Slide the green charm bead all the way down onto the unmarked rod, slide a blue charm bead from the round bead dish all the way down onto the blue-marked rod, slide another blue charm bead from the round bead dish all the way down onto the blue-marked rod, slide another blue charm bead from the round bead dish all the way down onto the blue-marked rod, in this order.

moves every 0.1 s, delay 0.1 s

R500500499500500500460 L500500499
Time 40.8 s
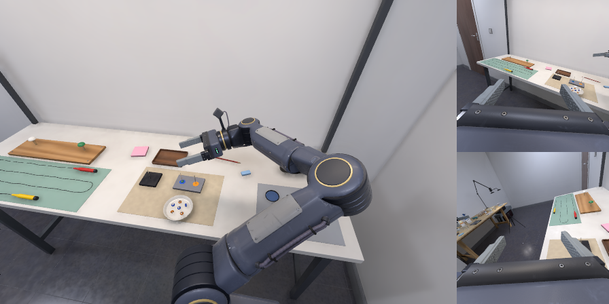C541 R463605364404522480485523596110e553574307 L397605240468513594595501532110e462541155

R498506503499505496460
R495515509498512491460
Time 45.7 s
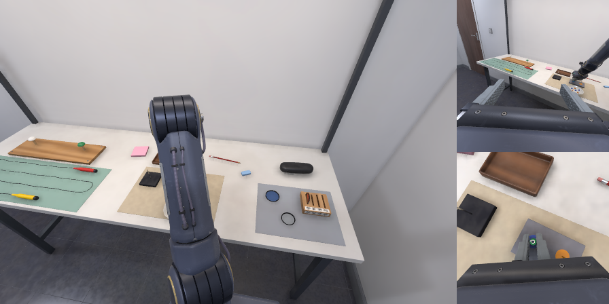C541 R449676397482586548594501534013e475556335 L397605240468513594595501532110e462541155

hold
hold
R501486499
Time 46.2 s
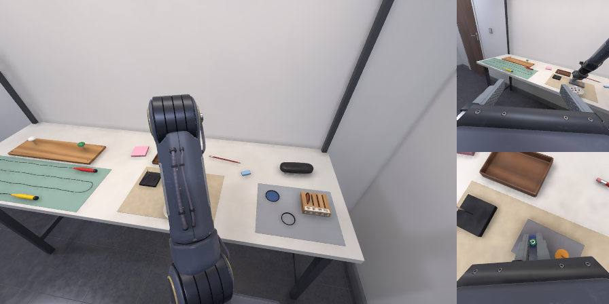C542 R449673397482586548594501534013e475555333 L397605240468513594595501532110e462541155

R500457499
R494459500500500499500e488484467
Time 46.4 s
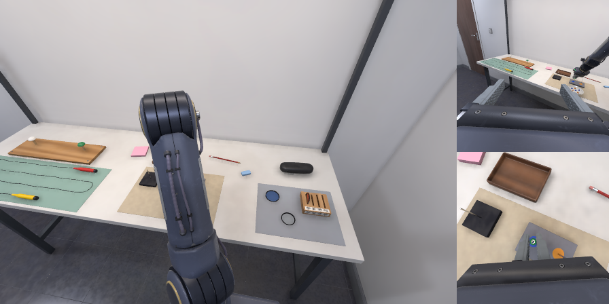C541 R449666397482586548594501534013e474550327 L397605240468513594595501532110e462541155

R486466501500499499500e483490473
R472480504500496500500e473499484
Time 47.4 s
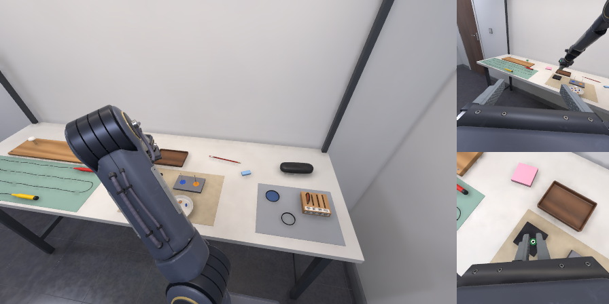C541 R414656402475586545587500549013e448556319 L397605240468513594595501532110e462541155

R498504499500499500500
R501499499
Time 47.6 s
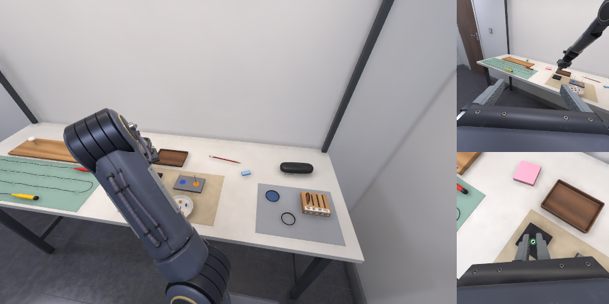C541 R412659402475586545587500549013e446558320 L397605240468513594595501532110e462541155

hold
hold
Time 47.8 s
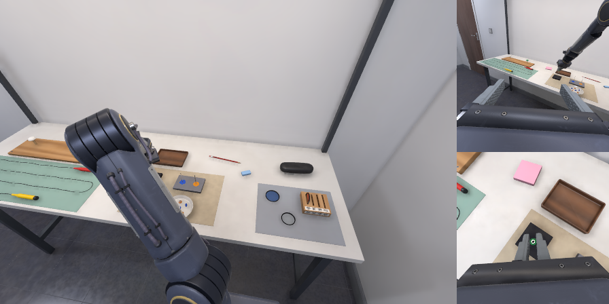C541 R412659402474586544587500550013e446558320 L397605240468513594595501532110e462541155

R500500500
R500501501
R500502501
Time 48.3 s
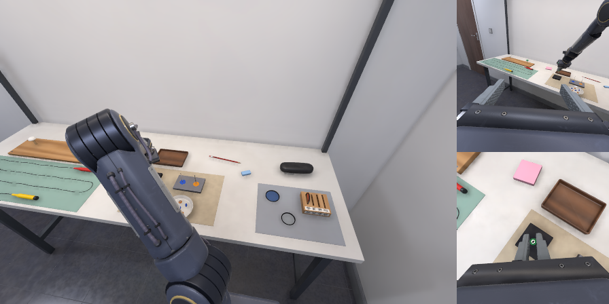C541 R411660403474586544587500550013e446558321 L397605240468513594595501532110e462541155

R501504499
hold
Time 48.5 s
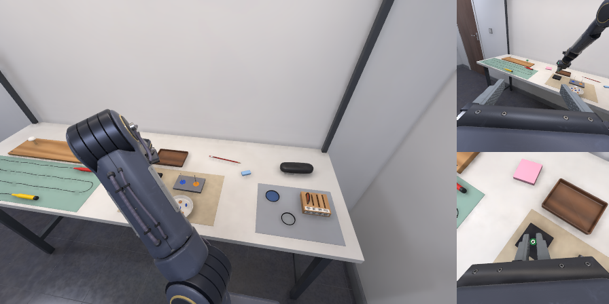C541 R411661403474586544587501550013e446559321 L397605240468513594595501532110e462541155

hold
hold
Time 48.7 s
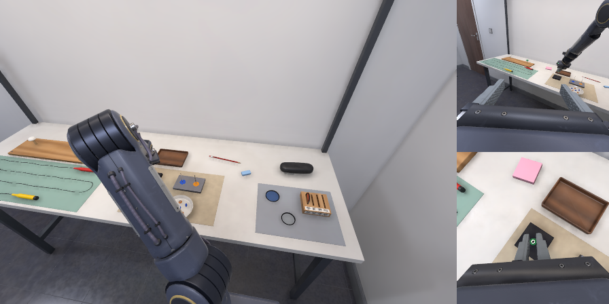C541 R411662403474586544587501549013e446559321 L397605240468513594595501532110e462541155

R501509499
R501519500
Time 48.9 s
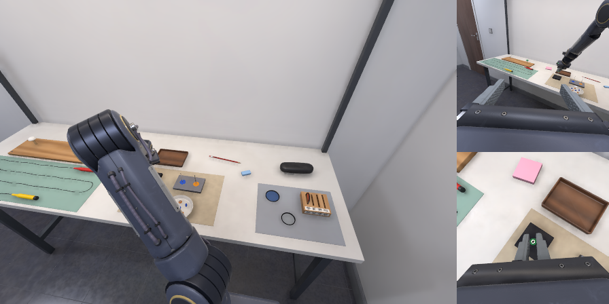C541 R411662403474586544587500550013e446559321 L397605240468513594595501532110e462541155

R501525500
R501524500
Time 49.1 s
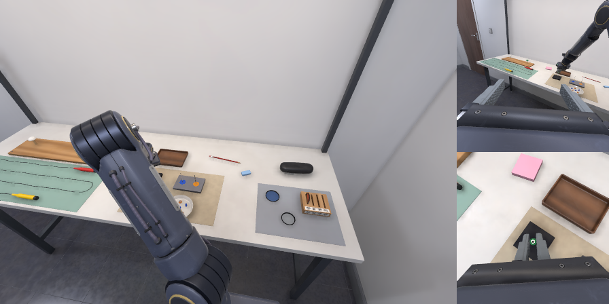C541 R411666403474586544587500550013e445561324 L397605240468513594595501532110e462541155

R501519499
R501512499500500500510
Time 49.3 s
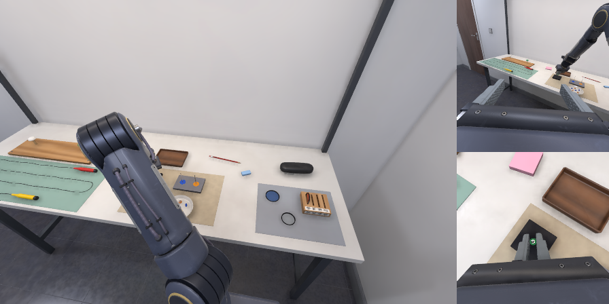C541 R411672403474586544587500550013e445563327 L397605240468513594595501532110e462541155

R501505499500500500509
R501501499
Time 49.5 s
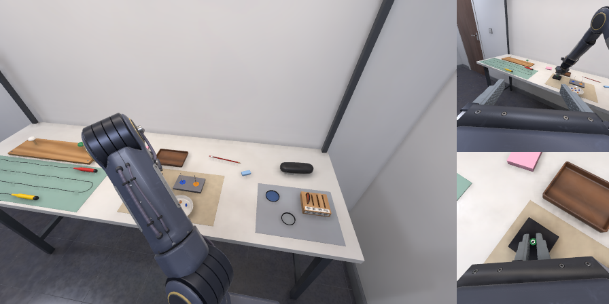C541 R411675403474586544587500550013e445565329 L397605240468513594595501532110e462541155

hold
hold
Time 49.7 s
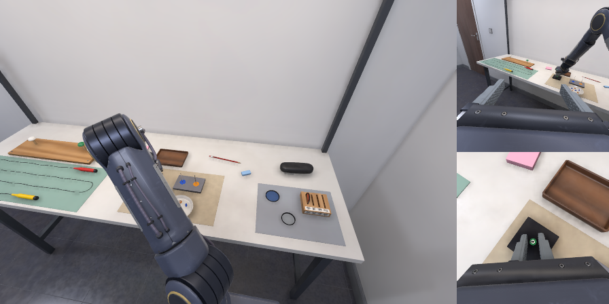C541 R412675403474586544587500550023e445565329 L397605240468513594595501532110e462541155

hold
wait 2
R501485500
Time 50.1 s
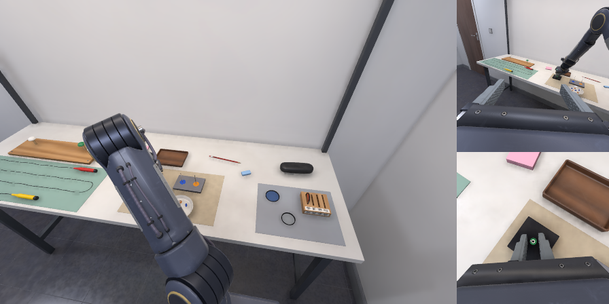C541 R412675403474586544587500550022e445565329 L397605240468513594595501532110e462541155

R501470499
R503458496
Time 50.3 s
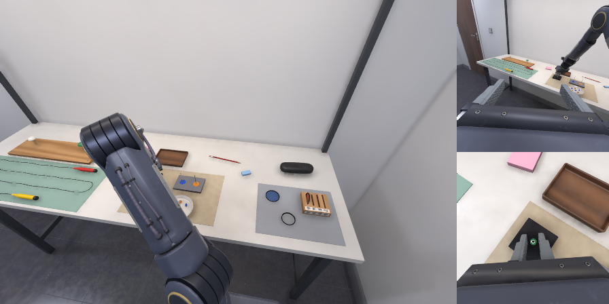C542 R412671403474586544587500550022e445564327 L397605240468513594595501532110e462541155

R507455491500501500500
R517468480500503500500
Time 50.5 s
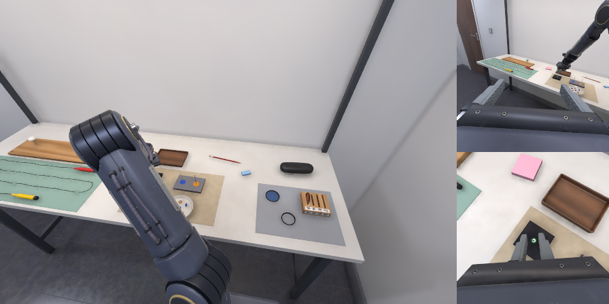C541 R412662402474586545587500549022e446560322 L397605240468513594595501532110e462541155

R528483468500505500500e513477471
R534495461499506500500e512480471
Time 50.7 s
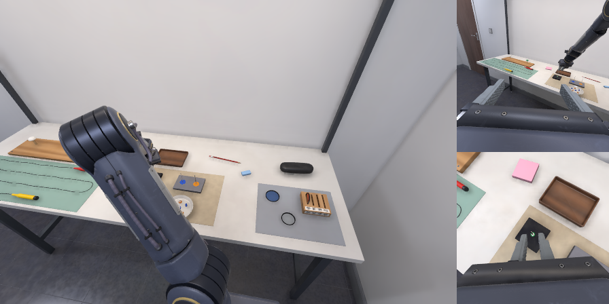C541 R417656397475586545588500547022e448554316 L397605240468513594595501532110e462541155

R534500459499507499500
R536503458499507499500
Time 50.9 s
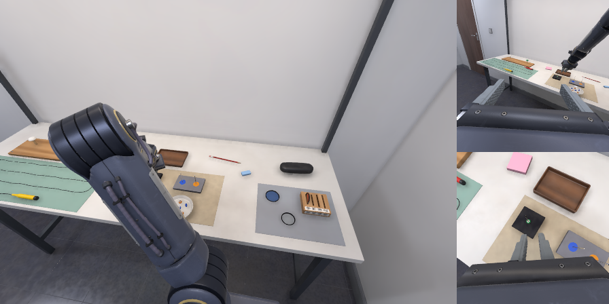C541 R424655388477586546590501543022e451550310 L397605240468513594595501532110e462541155

R536503458500506499500
R536503459500506499500e518487475
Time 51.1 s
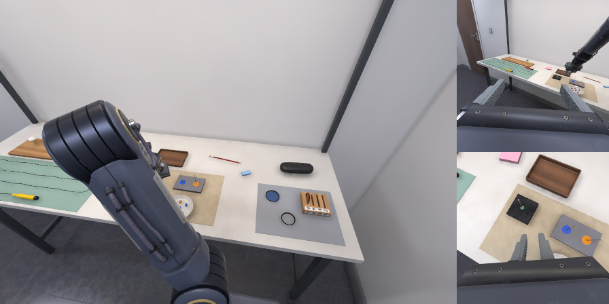C541 R431656379480586546592501538022e456546305 L397605241468513594595501532110e462541155

R536503458499507499500e517488474
R536502458499507500500e519489475
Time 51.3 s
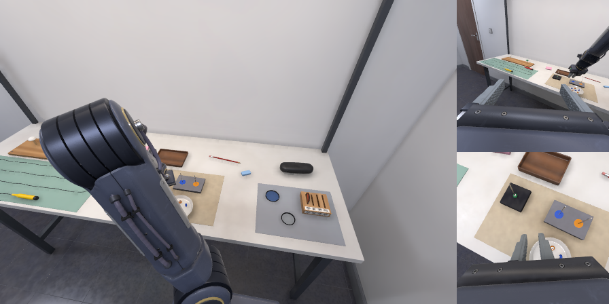C541 R438656370483586547594500534022e460543300 L397605240468513594595501532110e462541155

R536504458499507500500e522490478
R532513464499507499500e524494499
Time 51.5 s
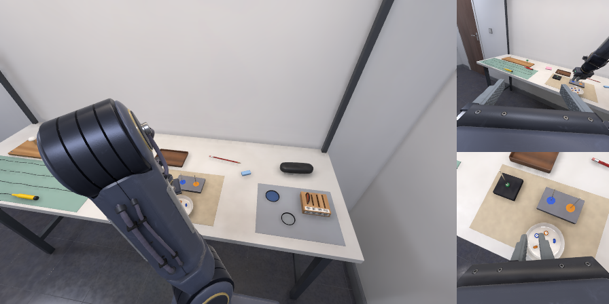C541 R446657361485587547596501529022e465540295 L397605241468513594595501532110e462541155

R524522474499506499500e522500524
R515523485500504499500e515504534
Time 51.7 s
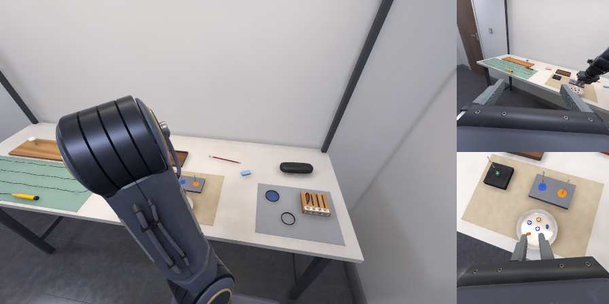C541 R452661354487587547597501525022e470539294 L397605241468513594595501532110e462541155

R507518494500503499500e504507530
R503513498
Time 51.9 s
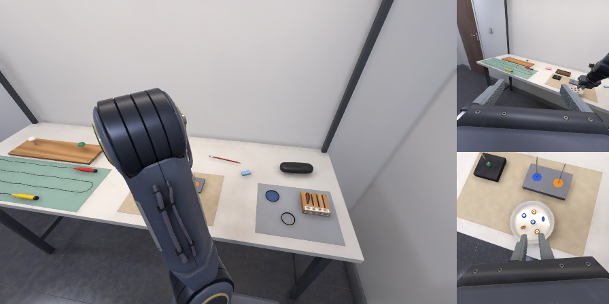C541 R454665351489587548598500522022e475539301 L397605240468513594595501532110e462541155

R501507499
R500502499
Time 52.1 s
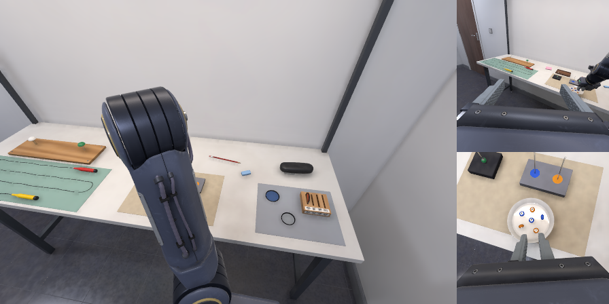C541 R455668351490587548598500521022e474541306 L397605240468513594595501532110e462541155

R500499499500500501500
hold
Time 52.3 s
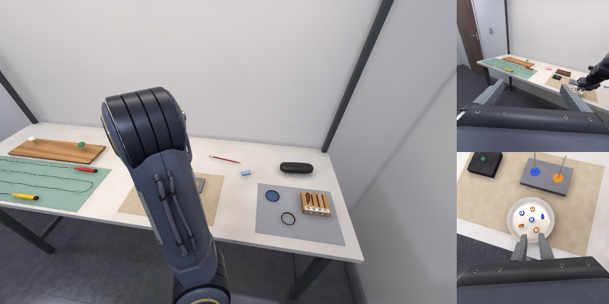C541 R455668351490587548598500521022e473541307 L397605240468513594595501532110e462541155

hold
R498503510
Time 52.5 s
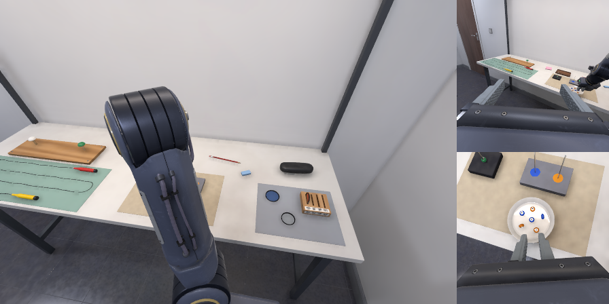C541 R455668351490587548598500521022e474541307 L397605240468513594595501532110e462541155

R495507520e487508515
R495510526e488510521
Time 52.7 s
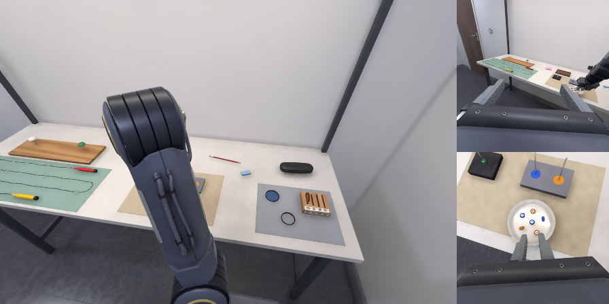C541 R454669354490587548598500521022e473542308 L397605241468513594595501532110e462541155

R495510526e491511522
R496510520500500500500e494511521
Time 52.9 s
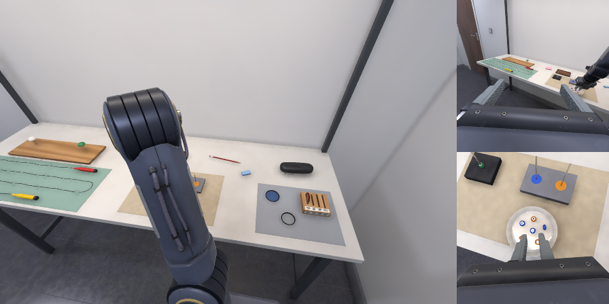C541 R453671360490587548598500521022e470544312 L397605240468513594595501532110e462541155

R498511511e496510519
R500512505e496510517
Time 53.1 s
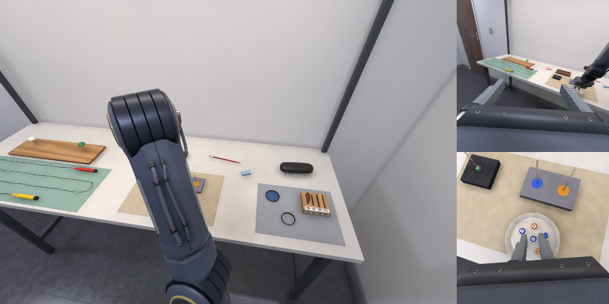C541 R452674363490587547598500521022e469546317 L397605240468513594595501532110e462541155

R500511502e496509515
R500507500e498506509
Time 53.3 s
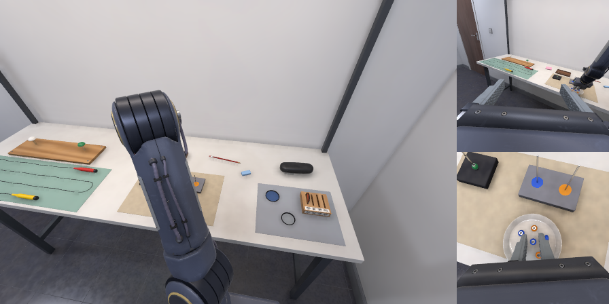C541 R452677364490587547598500521022e468548321 L397605240468513594595501532110e462541155

R501502499e499502503
hold
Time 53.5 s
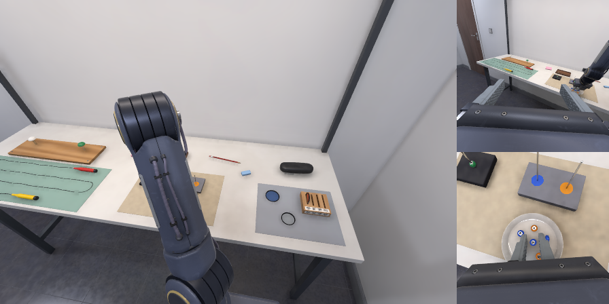C541 R452678364490587548598500521022e467550323 L397605240468513594595501532110e462541155

R501500499500500500486
hold
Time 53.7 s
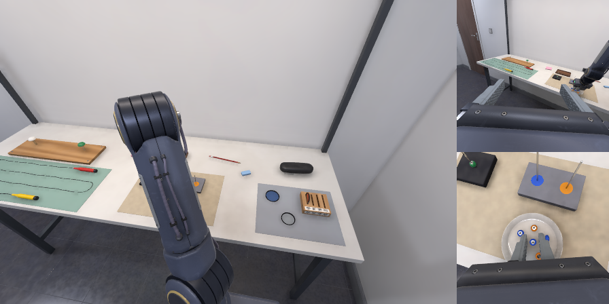C541 R452678364490587548598500521022e467550323 L397605240468513594595501532110e462541155

hold
hold
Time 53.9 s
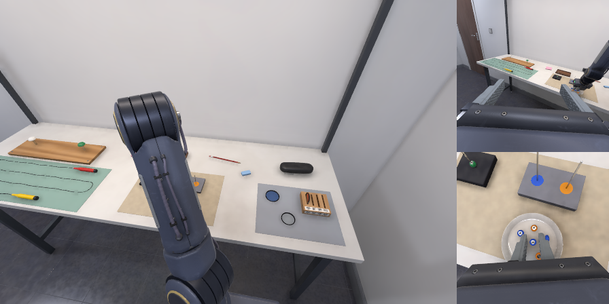C541 R452678364490587548598500521018e467550323 L397605240468513594595501532110e462541155

hold
hold
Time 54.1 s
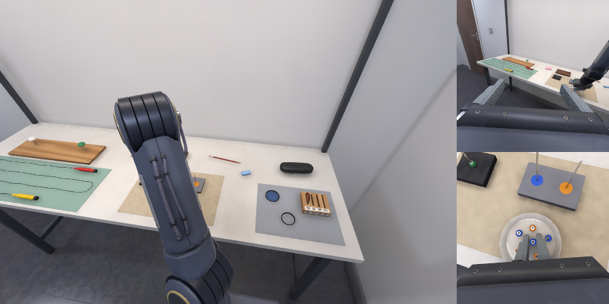C541 R452678364490587548598500521013e467550323 L397605240468513594595501532110e462541155

hold
hold
R500487499e511491489
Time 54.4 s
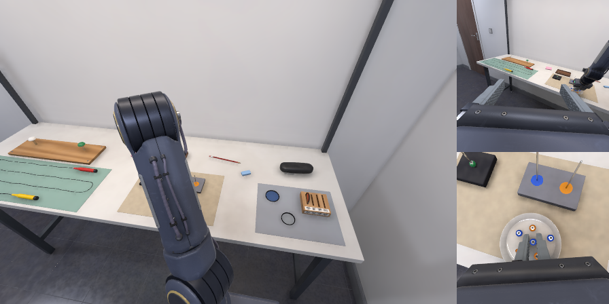C541 R452678364490587548598500521013e467550323 L397605240468513594595501532110e462541155

R501475500
R501475501
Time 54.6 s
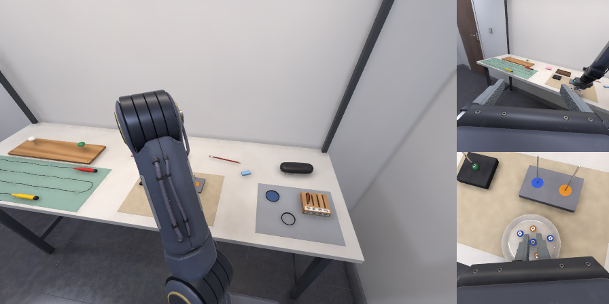C541 R452674364490587548598500521013e469548321 L397605240468513594595501532110e462541155

R500481503500499500500
R500483505
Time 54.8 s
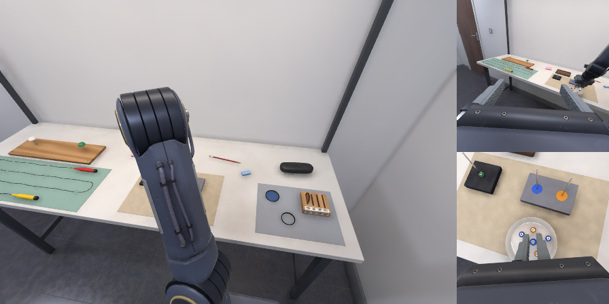C541 R452669365490587548598500521013e472545316 L397605241468513594595501532110e462541155

R501483505
R501485503499500499500
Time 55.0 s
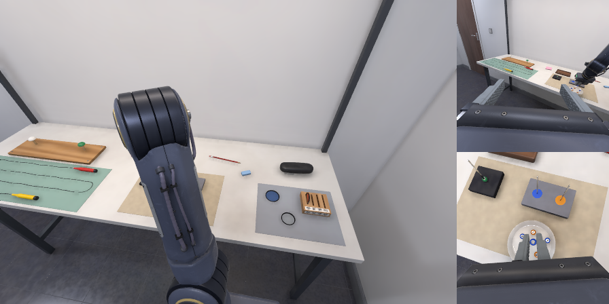C541 R452666366489587547598500522013e474543312 L397605240468513594595501532110e462541155

R500484509500499500500
R497479522501497501500e445507467
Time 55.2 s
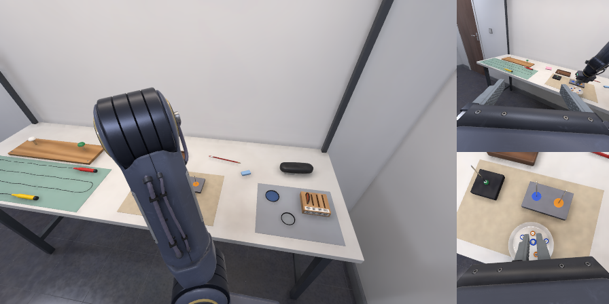C541 R451663367490588547598500522013e471542307 L397605240468513594595501532110e462541155

R498477533501496500500e444514477
R497484540501495499500e466515503
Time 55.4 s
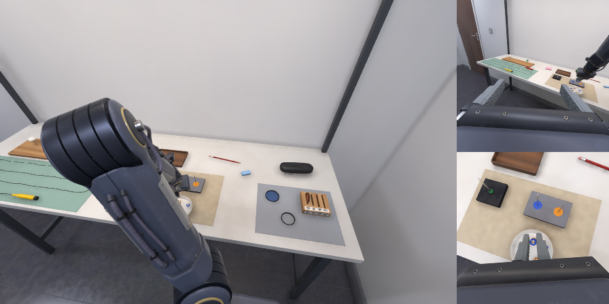C541 R451658373488587547597500525013e460543300 L397605240468513594595501532110e462541155

R499493546500495500500
R499498546500495501500
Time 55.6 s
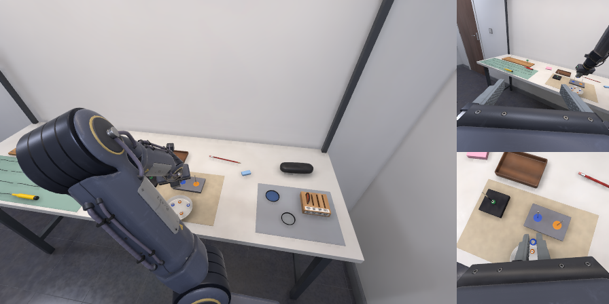C541 R450656382487587547596499528013e452546300 L397605240468513594595501532110e462541155

R498501541500495500500
R499507527501497500500
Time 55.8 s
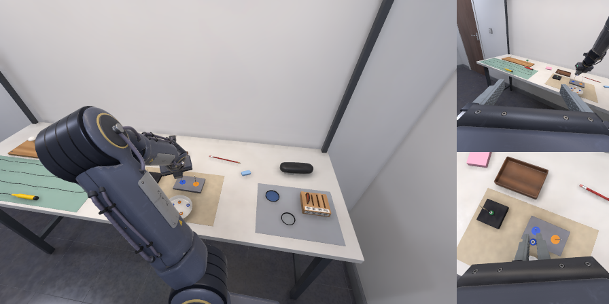C541 R450656392485588546595500532013e449550307 L397605240468513594595501532110e462541155

R500512515
R500508505
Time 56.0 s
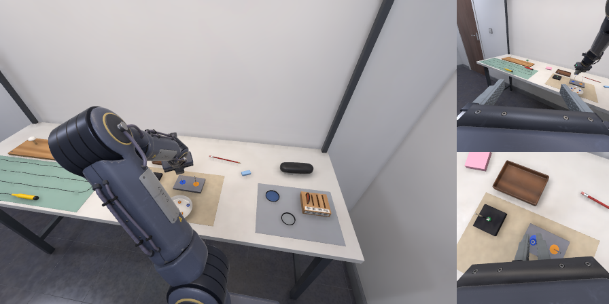C541 R450658397484587546594500534013e448553313 L397605240468513594595501532110e462541155

hold
hold
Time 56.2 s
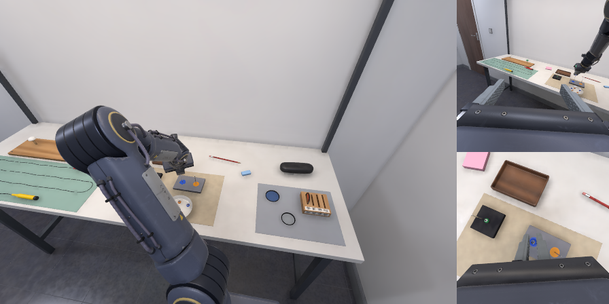C541 R449660398484587546594500534013e448554315 L397605240468513594595501532110e462541155

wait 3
R502500499
R502501498
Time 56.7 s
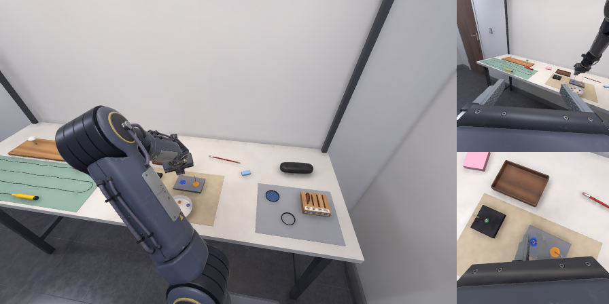C541 R449660398484587546594500534013e448554315 L397605240468513594595501532110e462541155

R501503498
R501504499
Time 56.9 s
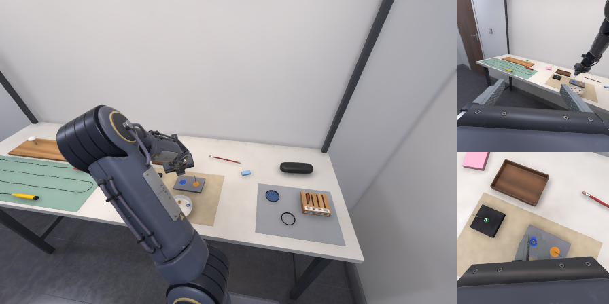C541 R449660397484587546594500534013e448554316 L397605240468513594595501532110e462541155

R501504499
R501503499
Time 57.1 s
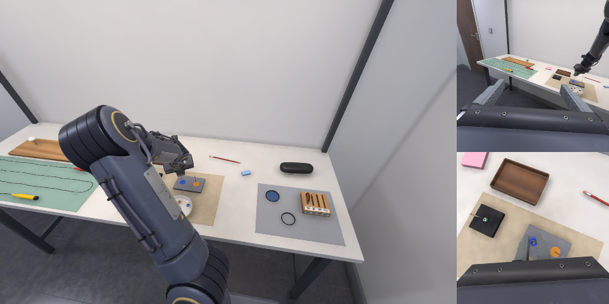C541 R449661397484587546594500534013e449554316 L397605240468513594595501532110e462541155

R501502499
hold
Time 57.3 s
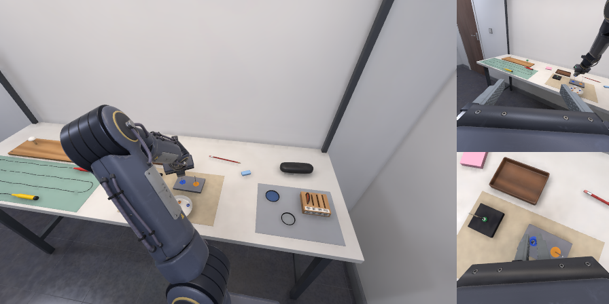C541 R449662397484587546594500534013e449554317 L397605240468513594595501532110e462541155

hold
hold
R501509499
